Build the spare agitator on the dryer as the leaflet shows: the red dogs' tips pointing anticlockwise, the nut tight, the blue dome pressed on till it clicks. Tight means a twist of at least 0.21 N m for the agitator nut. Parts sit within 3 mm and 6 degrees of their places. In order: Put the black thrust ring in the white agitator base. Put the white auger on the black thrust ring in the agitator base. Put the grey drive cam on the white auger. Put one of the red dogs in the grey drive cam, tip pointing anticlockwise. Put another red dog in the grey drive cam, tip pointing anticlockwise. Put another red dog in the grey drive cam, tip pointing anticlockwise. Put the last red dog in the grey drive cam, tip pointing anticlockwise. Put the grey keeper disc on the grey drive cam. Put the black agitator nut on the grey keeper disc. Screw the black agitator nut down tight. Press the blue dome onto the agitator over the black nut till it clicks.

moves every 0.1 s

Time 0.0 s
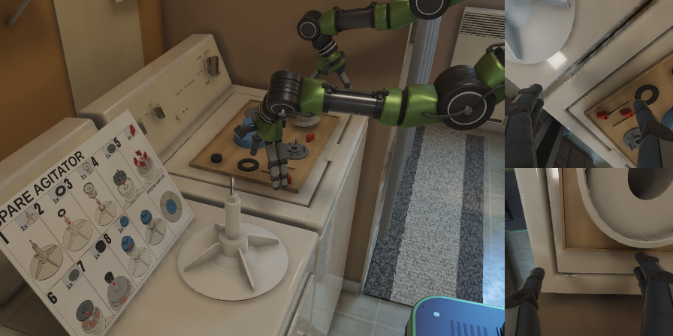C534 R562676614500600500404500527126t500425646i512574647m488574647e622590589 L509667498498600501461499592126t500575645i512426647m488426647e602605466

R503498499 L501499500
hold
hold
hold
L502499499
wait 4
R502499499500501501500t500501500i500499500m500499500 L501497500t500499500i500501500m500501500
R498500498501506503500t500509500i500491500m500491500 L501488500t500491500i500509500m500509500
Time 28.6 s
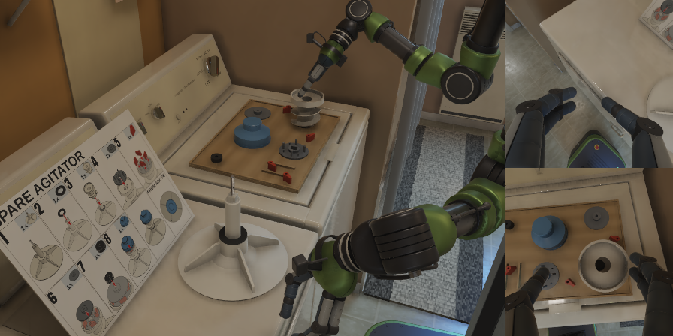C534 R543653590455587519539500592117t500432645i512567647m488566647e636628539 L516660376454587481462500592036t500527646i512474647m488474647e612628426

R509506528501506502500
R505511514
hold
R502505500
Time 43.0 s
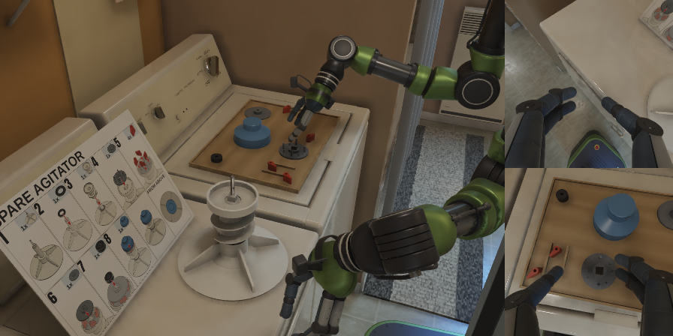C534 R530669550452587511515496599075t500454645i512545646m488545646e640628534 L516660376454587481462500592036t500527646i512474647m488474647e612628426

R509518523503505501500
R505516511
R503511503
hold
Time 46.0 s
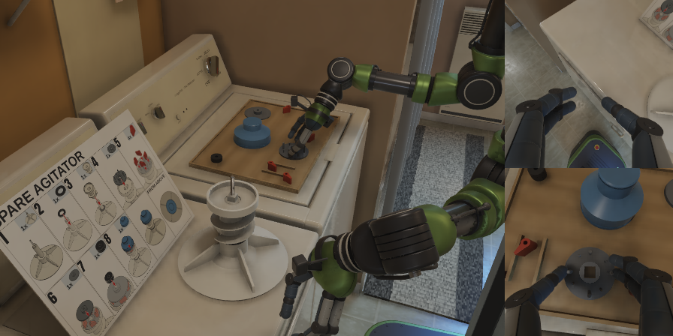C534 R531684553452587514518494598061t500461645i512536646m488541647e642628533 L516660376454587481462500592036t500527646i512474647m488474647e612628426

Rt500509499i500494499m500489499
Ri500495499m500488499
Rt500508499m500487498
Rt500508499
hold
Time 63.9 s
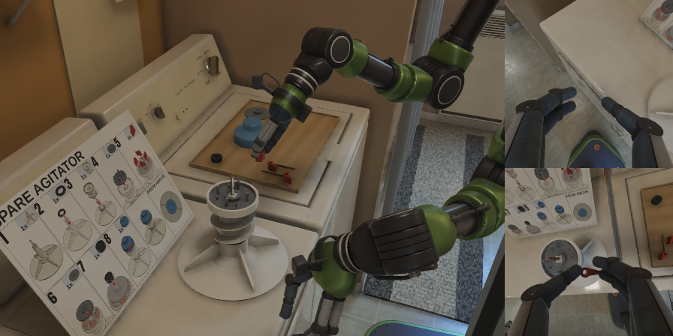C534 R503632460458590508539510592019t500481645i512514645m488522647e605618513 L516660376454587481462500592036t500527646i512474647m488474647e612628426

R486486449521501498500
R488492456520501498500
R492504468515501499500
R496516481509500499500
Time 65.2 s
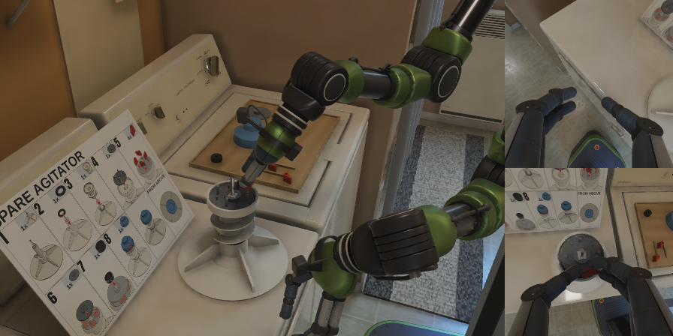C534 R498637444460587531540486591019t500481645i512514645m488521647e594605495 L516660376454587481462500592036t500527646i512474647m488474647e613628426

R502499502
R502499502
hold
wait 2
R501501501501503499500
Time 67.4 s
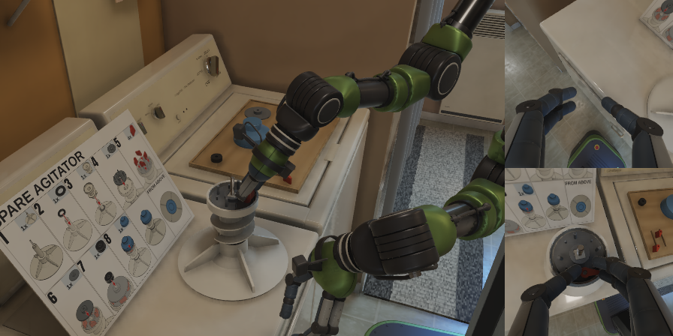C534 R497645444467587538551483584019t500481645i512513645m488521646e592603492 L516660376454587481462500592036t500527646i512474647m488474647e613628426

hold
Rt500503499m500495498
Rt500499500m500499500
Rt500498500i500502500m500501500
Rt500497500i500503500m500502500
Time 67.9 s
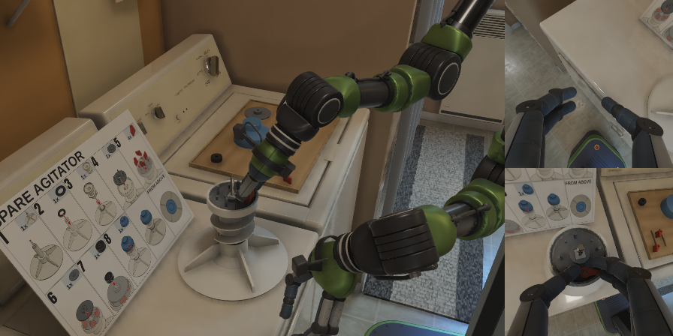C534 R497645444467587538551483584022t500479645i512513645m488522647e592603492 L516660376454587481462500592036t500527646i512474647m488474647e613628426

Rt500497500i500505500m500504500
Rt500497500
Ri500506501m500501500
Ri500506501m500499500
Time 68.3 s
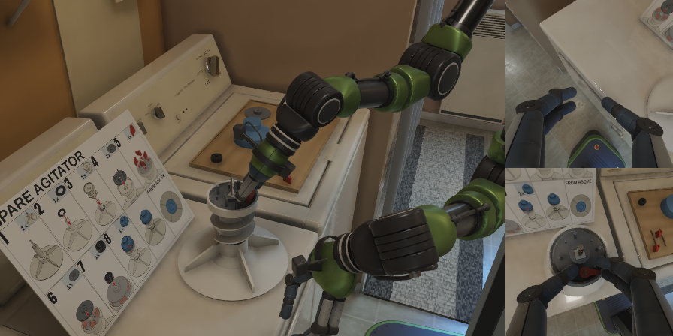C534 R497645444467587538551483584029t500476645i512519645m488525647e592603492 L516660376454587481462500592036t500527646i512474647m488474647e613628426

Rt500499500i500505501
Ri500504501
hold
hold
R502489501t500497500i500503500m500502500
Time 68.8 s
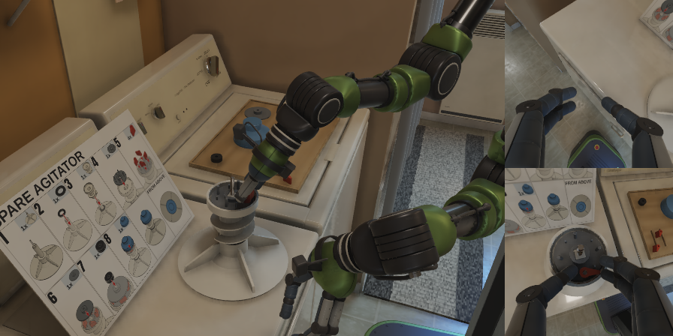C534 R497645444467587538551483584032t500475645i512524646m488524647e592603492 L516660376454587481462500592036t500527646i512474647m488474647e613628426

R503479502499500500500
R511476508494498501500
R520480516488496502500
R529488524483495502500
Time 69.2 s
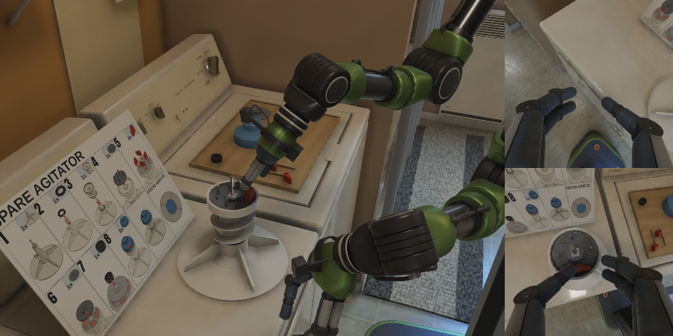C534 R501638447465589529549491587037t500472645i512526646m488526647e595607496 L516660376454587481462500592036t500527646i512474647m488474647e613628426

R534493530480494503500
R536499539479494503500
R535503548480495503500
R531506556483496503500
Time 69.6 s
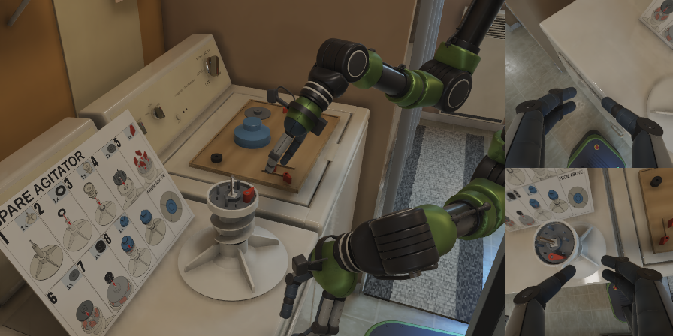C534 R513637460460592504542515589037t500472645i512526646m488526647e610620512 L516660376454587481462500592036t500527646i512474647m488474647e613628426

R525508562487498503500
R520510565491499502500
R516511566494500502500
R513512566496501501500
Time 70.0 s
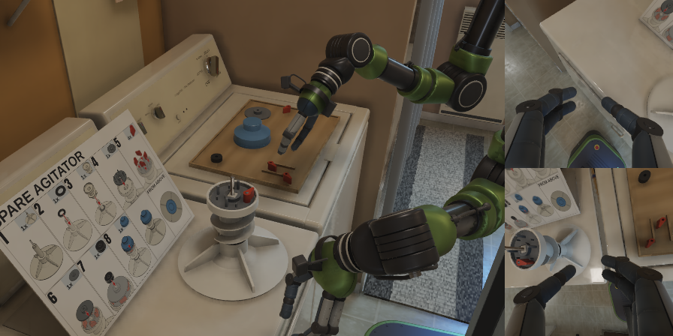C534 R519641482457590493540526588037t500472645i512526646m488526647e625626526 L516660376454587481462500592036t500527646i512474647m488474647e612628426

R511512566498502501500
R510513566500503501500
R510513566501503501500
R509513566502503500500
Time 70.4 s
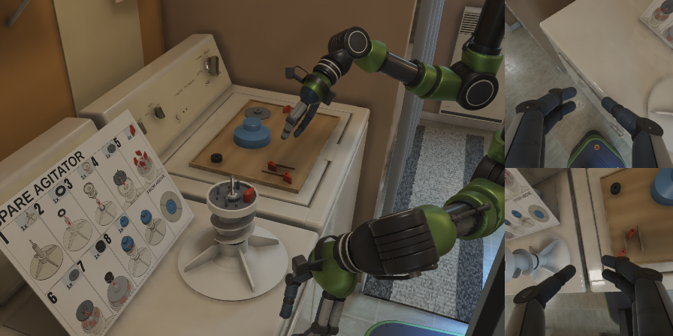C534 R523646505456590493543527586037t500472645i512526646m488526647e636628532 L516660376454587481462500592036t500527646i512474647m488474647e612628426

R508513566503503500500
R507513566504504500500
R506514565505504500500
R506514565506504499500
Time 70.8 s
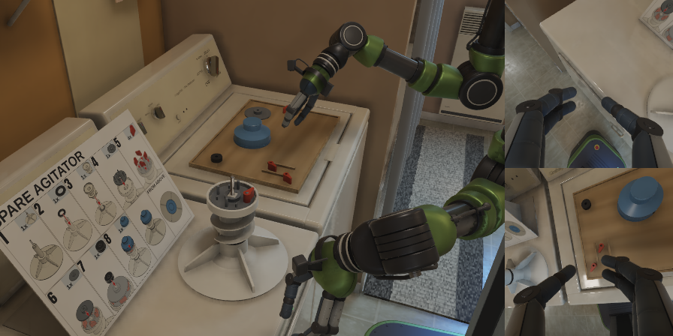C534 R525650528456590499546524585037t500472645i512526646m488526647e640628533 L516660376454587481462500592036t500527646i512474647m488474647e612628426

R506514565506504499500
R505514566506504499500
R505514566506504499500
R505514565507504499500
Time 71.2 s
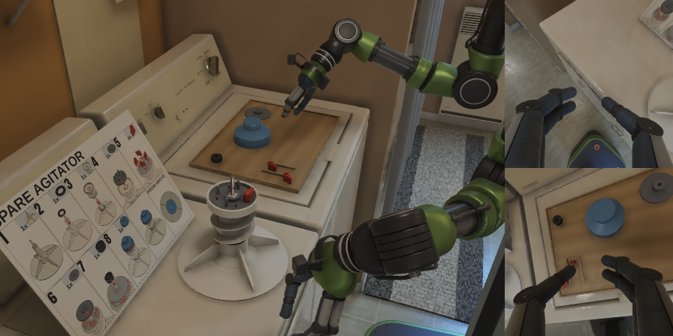C534 R526656551457590507550518585037t500472645i512526646m488526647e639628534 L516660376454587481462500592036t500527646i512474647m488474647e612628426

R505514565507505499500
R505514565508505498500
R504514565508505498500
R504515565508505497500
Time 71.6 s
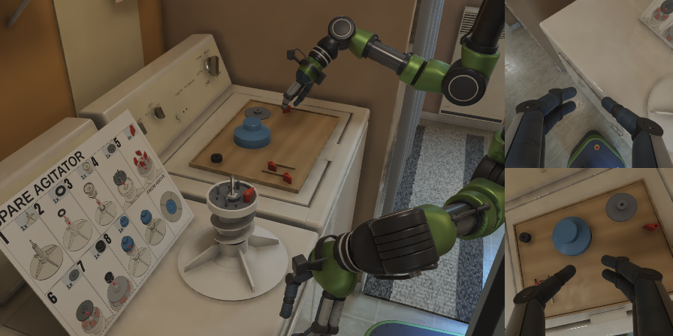C534 R528661574459590517555510583037t500472645i512526646m488526647e635628537 L516660376454587481462500592036t500527646i512474647m488474647e612628426

R504515565509505497500
R504515564509505497500
R504515564510505497500
R504515563510505496500
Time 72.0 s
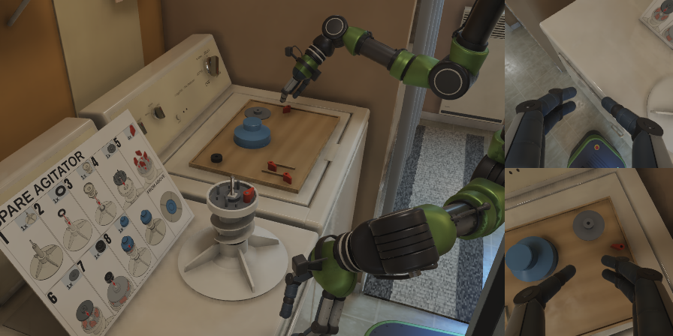C534 R529666597464589528560499580037t500472645i512526646m488526647e629627543 L516660376454587481462500592036t500527646i512474647m488474647e612628426

R504515560510505496500
R503515553509505496500
R502514543508504497500
R502515528
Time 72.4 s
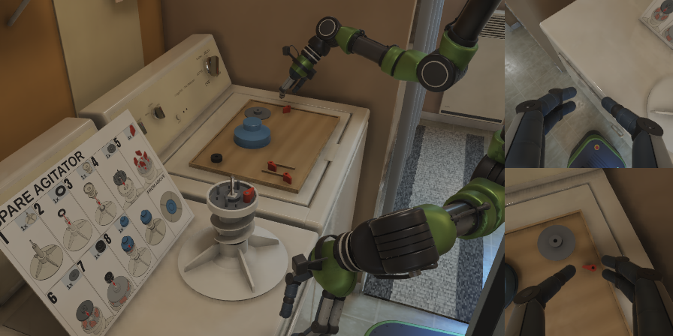C534 R530672615470587539564488576037t500472645i512526646m488526647e624625550 L516660376454587481462500592036t500527646i512474647m488474647e612628426

R502515513503501499500
R502510504
R501505500
hold
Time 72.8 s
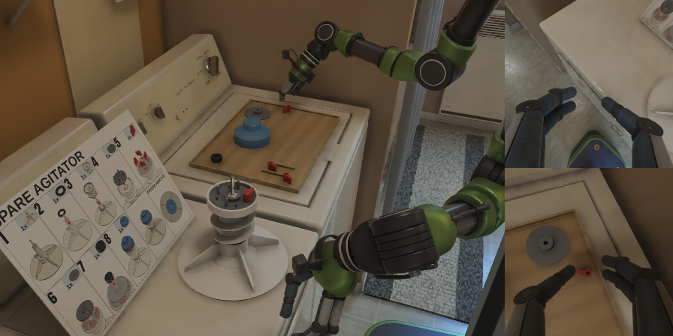C534 R530675617470587540564487576037t500472645i512526646m488526647e623624551 L516660376454587481462500592036t500527646i512474647m488474647e612628426

hold
R501499500
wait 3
R501500498
hold
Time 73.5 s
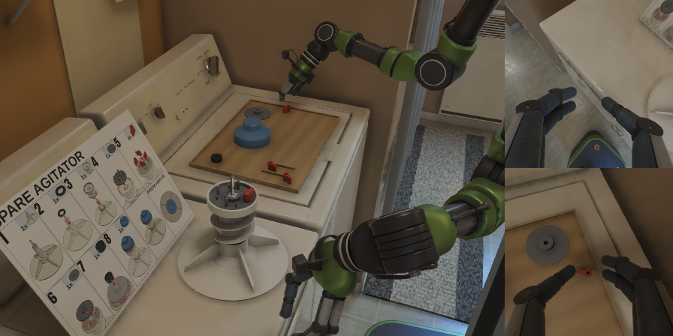C534 R530676617470587540564487576037t500472645i512526646m488526647e623624551 L516660376454587481462500592036t500527646i512474647m488474647e612628426

hold
hold
R499505498500502500500
R497511496500503500500
R497517496
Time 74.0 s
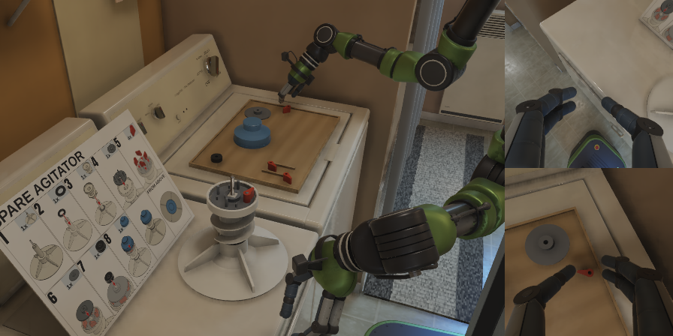C534 R530677617471587541565486575037t500472645i512526646m488526647e623624550 L516660376454587481462500592036t500527646i512474647m488474647e612628426

R498519497
R500518498500501500500
R501514499
R501508500
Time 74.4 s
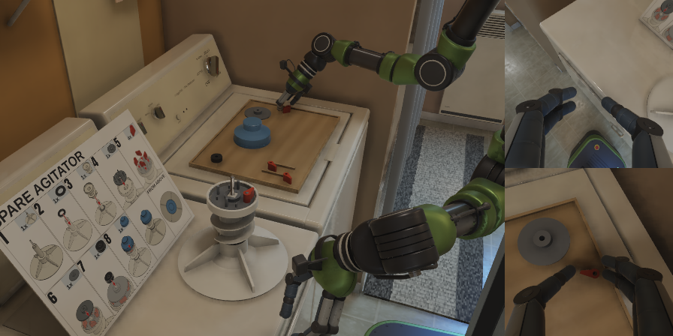C534 R529684616472587541566486574037t500472645i512526646m488526647e622624550 L516660376454587481462500592036t500527646i512474647m488474647e612628426

hold
hold
hold
Rt500504500i500497500m500496500
Rt500511500i500490500m500495500
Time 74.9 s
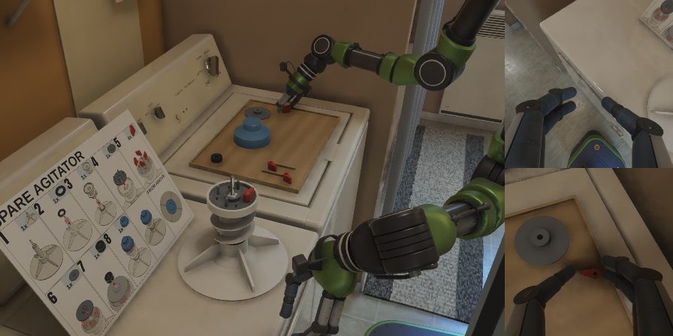C534 R529685616472587541566486573036t500473645i512526646m488526647e622624550 L516660376454587481462500592036t500527646i512474647m488474647e612628426

Rt500510500m500495500
Rt500505500i500496500m500495500
Rm500499500
Rt500503499i500499500m500496499
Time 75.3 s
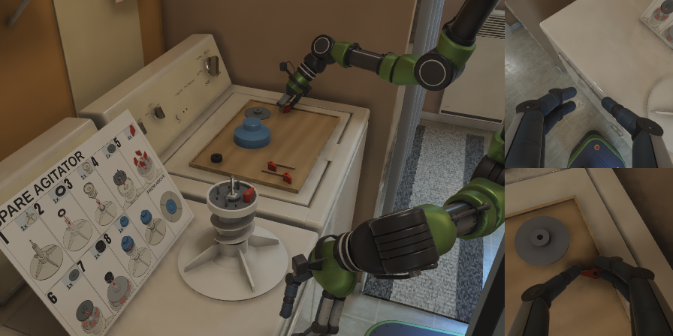C534 R529685616472587541566486573023t500480646i512518646m488523647e622624550 L516660376454587481462500592036t500527646i512474647m488474647e612628426

Rt500507498i500496499m500494498
Rt500509496i500495498m500492497
Rt500508497
Ri500496499m500490497
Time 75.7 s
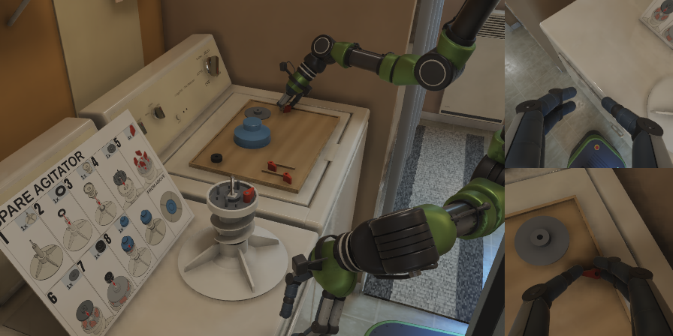C534 R529685616472587541566486573019t500483644i512514645m488524647e622624550 L516660376454587481462500592036t500527646i512474647m488474647e612628426

Ri500498500m500488497
hold
hold
R501488500
R500477497
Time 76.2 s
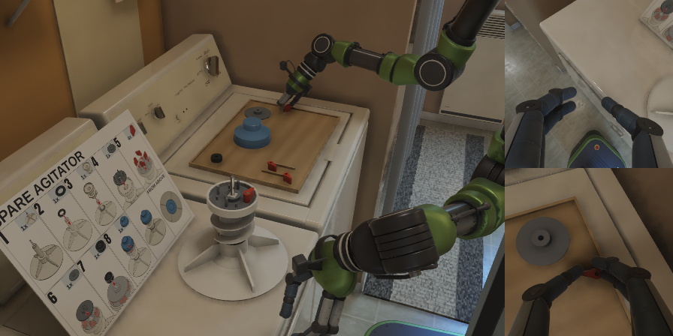C534 R529683616472587541566486573018t500483644i512512645m488523647e622624550 L516660376454587481462500592036t500527646i512474647m488474647e612628426

R497469484497498502500
R493469468494496503500
R489470453491495505500
R486473444490494506500
